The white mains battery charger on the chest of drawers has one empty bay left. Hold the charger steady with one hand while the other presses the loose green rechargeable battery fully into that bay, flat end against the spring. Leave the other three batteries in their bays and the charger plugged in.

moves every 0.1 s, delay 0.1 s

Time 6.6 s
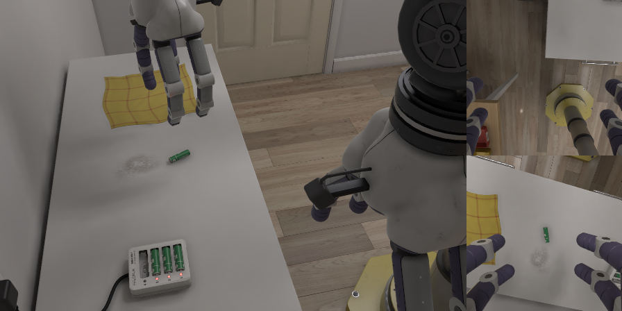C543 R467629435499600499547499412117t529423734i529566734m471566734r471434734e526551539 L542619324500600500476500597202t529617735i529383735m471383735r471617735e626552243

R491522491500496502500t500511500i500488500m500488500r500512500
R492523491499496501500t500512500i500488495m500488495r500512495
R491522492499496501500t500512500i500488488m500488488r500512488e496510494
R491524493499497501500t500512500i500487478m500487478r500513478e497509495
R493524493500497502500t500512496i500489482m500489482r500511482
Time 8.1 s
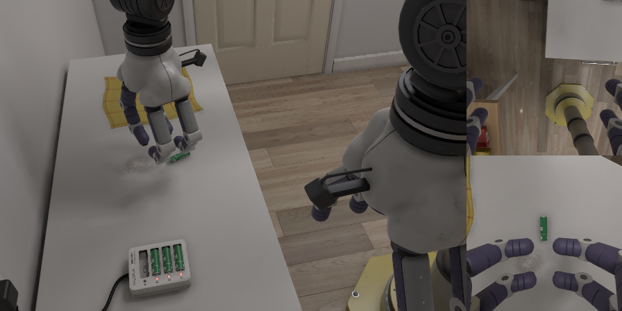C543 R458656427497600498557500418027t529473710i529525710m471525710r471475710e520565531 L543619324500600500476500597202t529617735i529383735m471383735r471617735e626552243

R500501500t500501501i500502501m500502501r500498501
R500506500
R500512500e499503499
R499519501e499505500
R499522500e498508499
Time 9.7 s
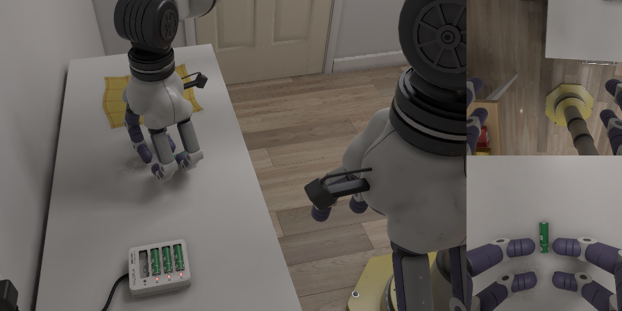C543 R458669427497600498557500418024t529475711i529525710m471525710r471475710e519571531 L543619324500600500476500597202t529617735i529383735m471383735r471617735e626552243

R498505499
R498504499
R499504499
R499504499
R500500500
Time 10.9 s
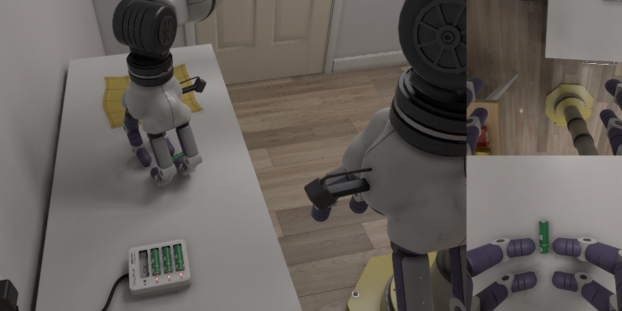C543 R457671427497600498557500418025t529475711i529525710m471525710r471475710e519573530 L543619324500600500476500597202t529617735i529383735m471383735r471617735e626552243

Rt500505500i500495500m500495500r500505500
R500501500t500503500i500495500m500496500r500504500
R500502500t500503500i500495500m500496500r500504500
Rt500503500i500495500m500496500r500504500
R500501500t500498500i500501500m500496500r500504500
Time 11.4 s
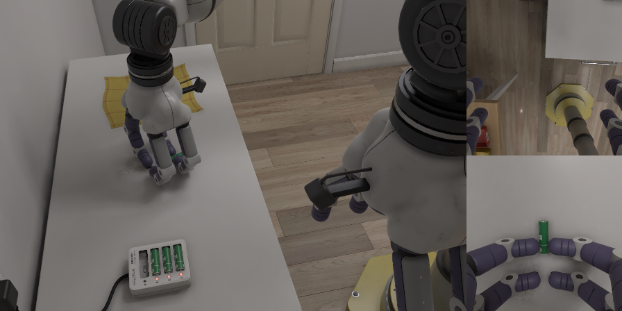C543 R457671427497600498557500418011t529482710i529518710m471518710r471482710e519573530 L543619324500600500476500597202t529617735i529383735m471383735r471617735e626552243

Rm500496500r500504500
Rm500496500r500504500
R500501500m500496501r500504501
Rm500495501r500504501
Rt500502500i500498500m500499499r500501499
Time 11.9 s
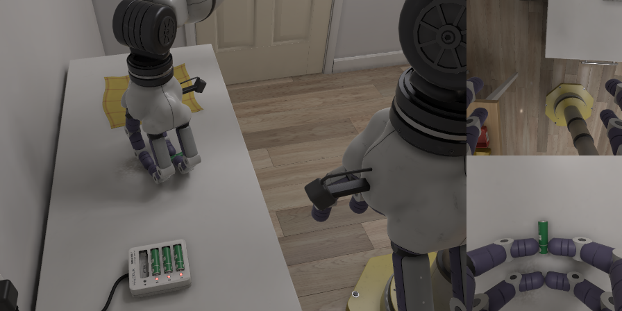C543 R457671427497600498557500418012t529480710i529518710m471512711r471488711e519573530 L543619324500600500476500597202t529617735i529383735m471383735r471617735e626552243

R500501500t500504500i500495499m500496497r500504497
Rt500505499i500493498m500495496r500506496
hold
R500502500t500504498m500495497
hold
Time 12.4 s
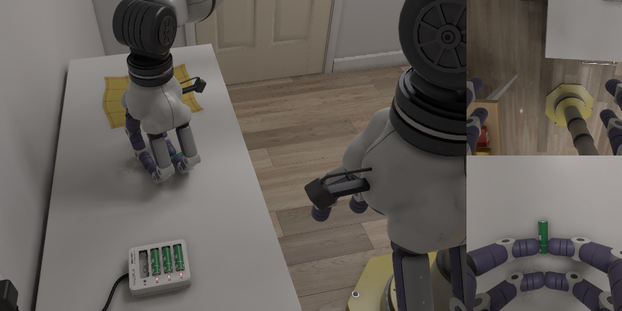C543 R457671427497600498557500418008t529482710i529516710m471511710r471489710e519573530 L543619324500600500476500597202t529617735i529383735m471383735r471617735e626552243

hold
R500499500 Lt500488500i500512500m500512500r500488500
R500495500 L502500501
R500491500500500500500 L511502506499499503500t500490500i500511500m500511500r500489500
R500487499 L519504513497499506500t500494500i500504500m500504500
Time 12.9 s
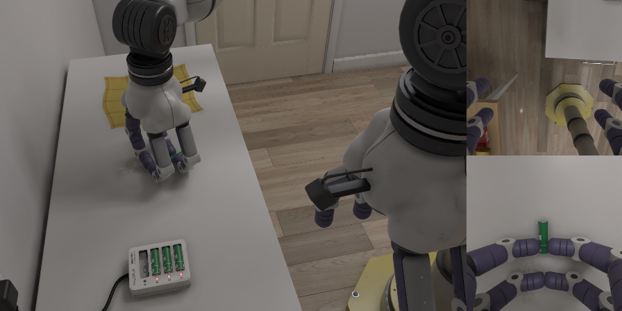C543 R457670427497600498557500418008t529482710i529516710m471511710r471489710e519573530 L543619324500600500476500597184t529605735i529395735m471395735r471605735e626552243

R500482496500499500500 L517508521494498512500t500495500i500504500m500504500r500496500
R499479491499497500500 L506512527491497518500t500495500i500504500m500504500r500496500
R499478481497493499500e501492488 L494517530490496521500t500500499m500504500r500496500e489484513
R499477472496489499500 L485518531490496522500t500499500i500502500
R498476461494484500500 L478520531490496524500i500505501m500505501r500495501
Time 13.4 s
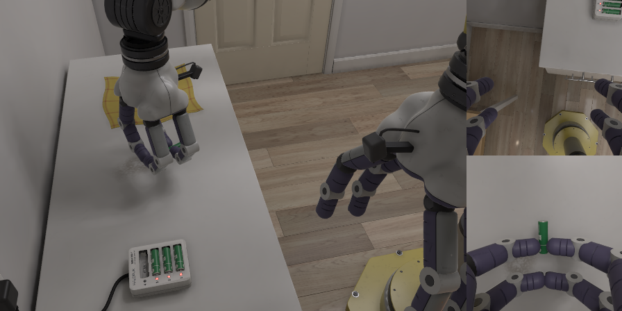C543 R457660421498600495563497422008t529482710i529516710m471511710r471489710e519570528 L545625336471595484468506595172t529599735i529401735m471402735r471598735e627548244

R498479455492480502500 L474521531491497525500t500489502i500518502m500517502r500483502
R498482448489477503500e499505477 L468522531491498525500t500497501i500504501m500504501r500495501
R498483442487475503500e500507475 L463524531491498525500t500503499i500494498m500494498r500506498
R498486442487475505500e499511473 L460524529492498524500i500490498m500490498r500510498
R499488440487474506500e501513473 L456526528492498524500
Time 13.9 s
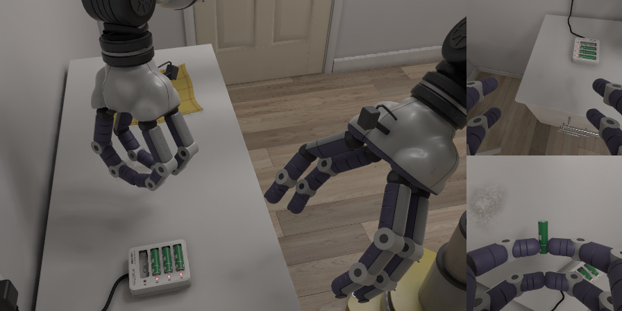C543 R456649394502597478589488455008t529482710i529516710m471511710r471489710e519571513 L527635352436569466458506591165t529596735i529406735m471406735r471594735e603543266

R499492441487475508500e501515473 L453525526493499522500
R500492438485475509500e501517472 L449526525493500520500r500501500
R501496441486477510500e502519475 L449524520495500516500
R502499446486480510500e502516480 L452522515496501511500
R504502454488485509500 L458517508498502506500
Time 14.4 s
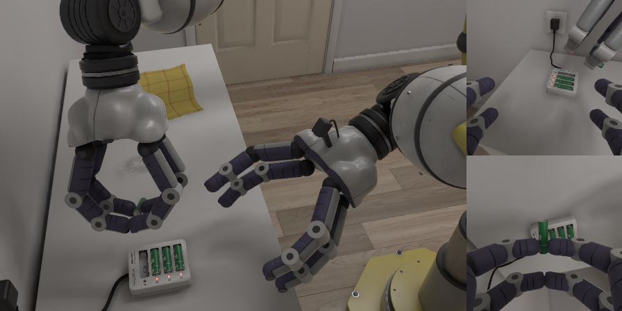C543 R456645363506591459600495502008t529482710i529516710m471511710r471489710e520579494 L501646364419539457453501588170t529598734i529403735m471403735r471597735e577554296

R505506463491489507500 L465513503
R507508475494494505500 L473508499
R508510486 L481506498e500502499
R504506496 L490504498
hold
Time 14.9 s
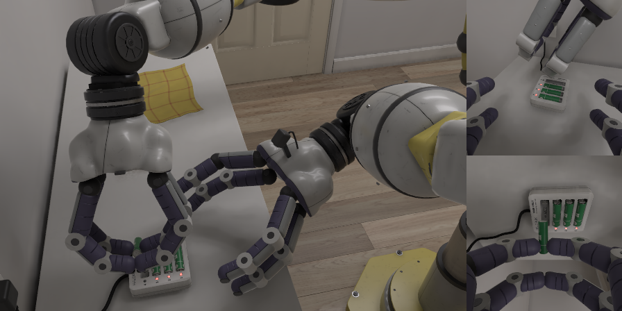C543 R459648348505587451598504517008t529482710i529516710m471511710r471489710e521586486 L487651366417536457454500589170t529598734i529403735m471403735r471597735e572560302

R500501501
hold
hold
hold
R500503500500499500500 L492504496500499501500
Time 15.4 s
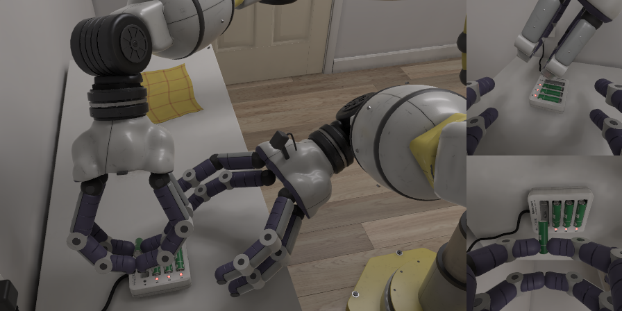C543 R459648348505586450599504516008t529482710i529516710m471511710r471489710e520586488 L486652365417536458455500589170t529598734i529403735m471403735r471597735e572560301

R500505501 L483507493
R500508500500499500500 L474512491500499500500
R501509501 L471513490
R502508500 L472511491
R500506500 L477509493
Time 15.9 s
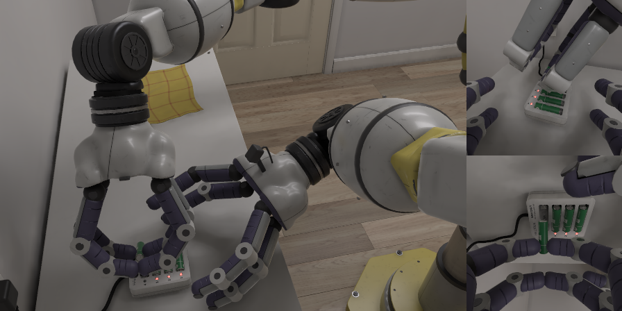C543 R460652348505586450598504518008t529482710i529516710m471511710r471489710e520588488 L475656361418536456453500588170t529598734i529403735m471403735r471597735e571564302

R500504500 L483506495
R500503501 L488504496
hold
hold
hold
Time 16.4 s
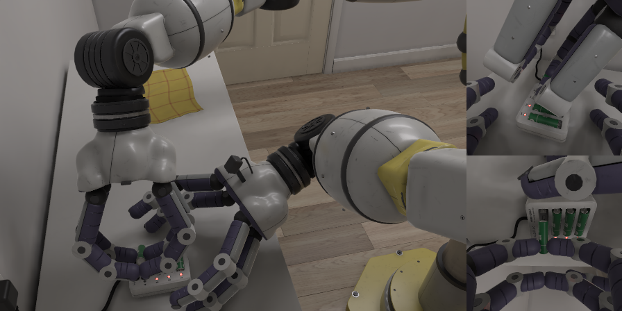C543 R459653348505586450598504518008t529482710i529516710m471511710r471489710e520589489 L468659359418536456453500588170t529598734i529403735m471403735r471597735e571567301

hold
L499500500t500495501i500498502m500510501r500490501
Lt500495500i500487497m500518502r500482502
Li500483495m500518502r500482502
Li500483495m500518501r500482501
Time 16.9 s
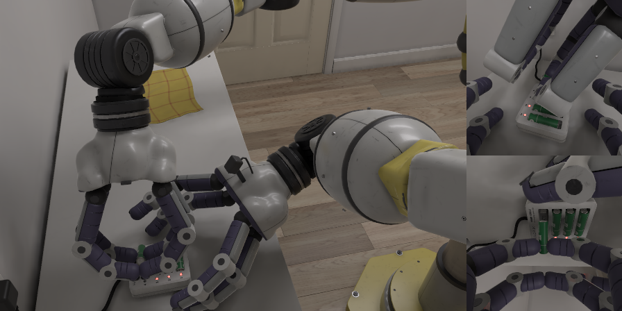C543 R460653348505586450598504518008t529482710i529516710m471511710r471489710e520589489 L468659359417536457454500589173t529594735i529395734m471416736r471584736e571567301

Lm500518500r500482500
Li500493499m500518500r500482500
Li500494499m500516500r500484500
Li500494498m500514500r500486500
Li500493498m500514500r500486500
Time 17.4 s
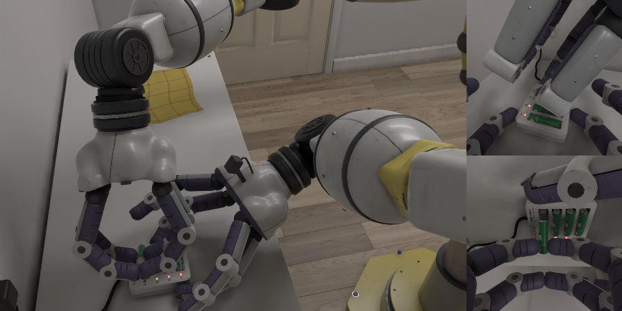C543 R459653348505586450598504518008t529482710i529516710m471511710r471489710e520589489 L468659359417536457454500589190t529593734i529378730m471442737r471558737e571567301

Li500494498m500514499r500485499
Li500495499m500514499
Li500495498
R500501500 Lt500501500i500495498
R500504499500499500500 Li500495498
R500508499
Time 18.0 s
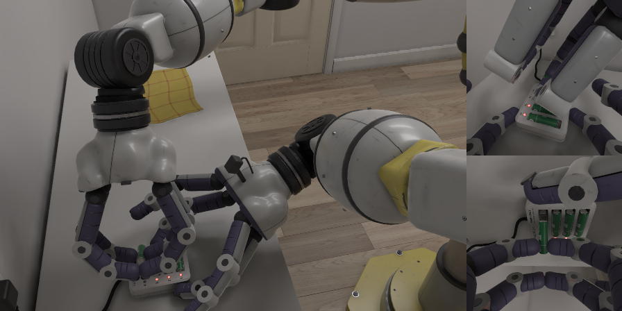C543 R460654348505586450598504518008t529482710i529516710m471511710r471489710e520589489 L468659359417536457454500589201t529594734i529367726m471444737r471557737e571567301

R501510499500499500500e500503499
R501509499e500502500
R501507499e500501501
R500505500
hold
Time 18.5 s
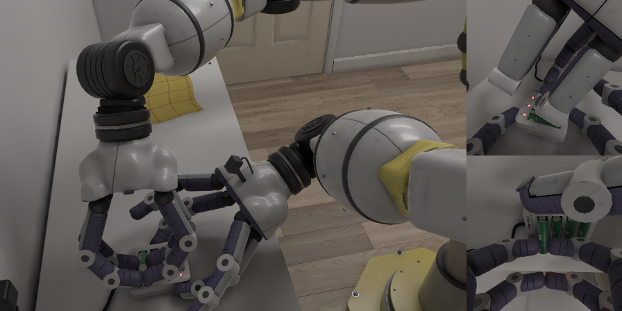C543 R460658348506586450598504519008t529482710i529516710m471511710r471489710e520591488 L468659359417536457454500589202t529594734i529365725m471444737r471557737e571567301

hold
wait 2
Rt500502500i500497499m500497499r500503499
Rt500501500i500499500m500499500r500501500
Rt500498500i500502500m500502500r500498500
Rt500496499i500504499m500504499r500496499
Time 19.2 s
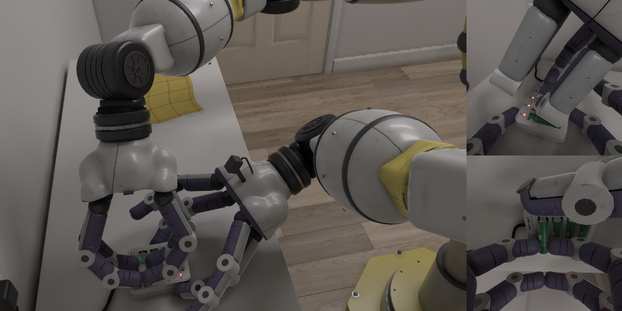C543 R460658348506586450598504519009t529482711i529516710m471511710r471489710e520591488 L468659359417536457454500589202t529594734i529365725m471444737r471557737e571567301

Rt500494500i500506500m500509500r500490500
Rt500497500i500504500m500509500
Rt500500501m500506501
Rt500501500
Rt500501500
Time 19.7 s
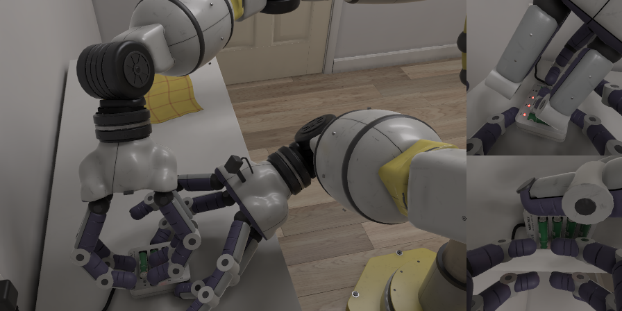C543 R460658348506586450598504519019t529477711i529522710m471521710r471479710e520591488 L468659359417536457454500589202t529594734i529365725m471444737r471557737e571567301

hold
R500498498
R499494495
R498491490499500500500
R495492486498500500500
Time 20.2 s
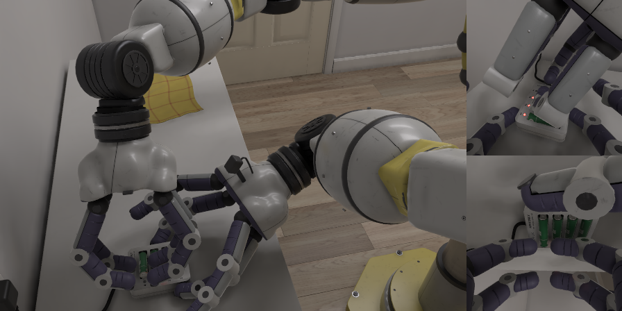C543 R460657347506586450598504519018t529478711i529522710m471521710r471479711e520591487 L468659359417536457454500589202t529594734i529365725m471444737r471557737e571567301

R493496485498501500500
R492500486498501500500
R493502488497501500500
R495503492
R496503496
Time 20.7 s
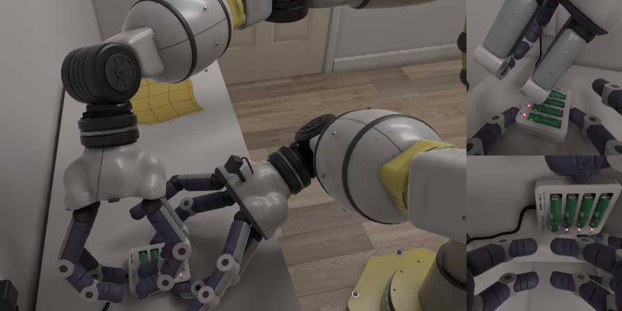C543 R456655340507584447598503519018t529478711i529522710m471521710r471479711e523592477 L468659359417536457454500589202t529594734i529365725m471444737r471557737e571567301

hold
R500500499
hold
hold
R499501502
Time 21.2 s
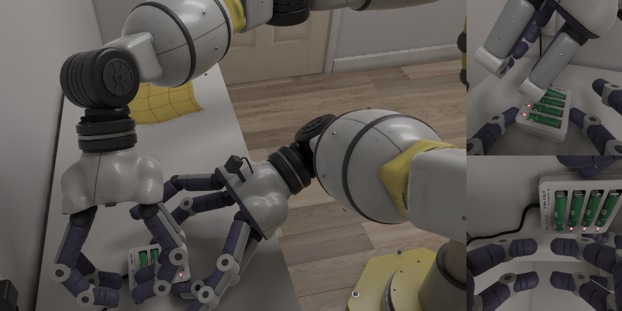C543 R456656339506584446598504518018t529478711i529522710m471521710r471479711e524592476 L468659359417536457454500589202t529594734i529365725m471444737r471557737e571567301

R498502505
R498503507
R498503506
R499504505
R499504505
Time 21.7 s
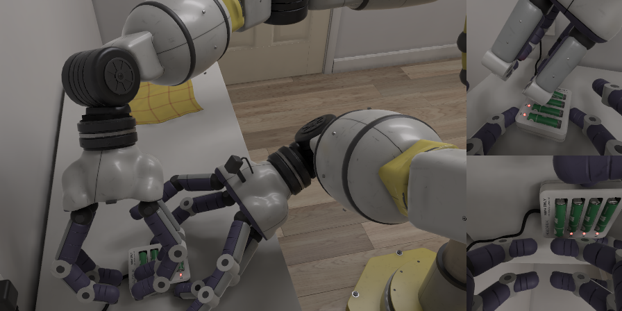C543 R455657341506584446598505518018t529478711i529522710m471521710r471479711e523593479 L468659359417536457454500589202t529594734i529365725m471444737r471557737e571567301

R499504506i500500501
R498503506
R498503506
R498504505
R499506504i500502502
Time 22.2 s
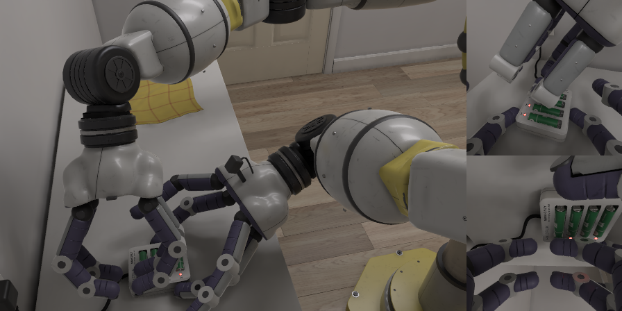C543 R454657343506584446598504518017t529478711i529521710m471521710r471479711e522594482 L468659360417536457454500589202t529594734i529365725m471445737r471557738e571567301

R499508502
R500507500
R500506498
R500507497
R500507496
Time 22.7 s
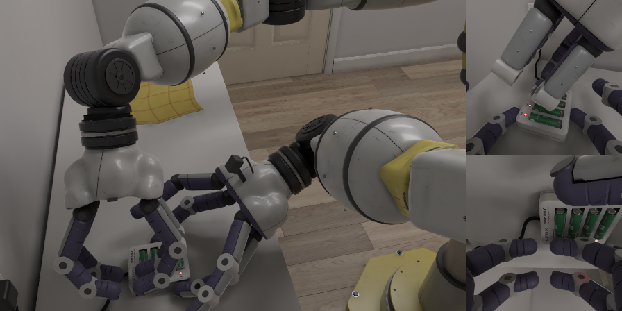C543 R455659343506584446598504518017t529478711i529521710m471521710r471479711e522595481 L468659360417536457454500589202t529594734i529365725m471445737r471558738e571567301

Ri500503503
hold
Ri500504504
R500506498
R500505498t500494500i500511504m500506500r500494500 Li500497499m500509499r500488499
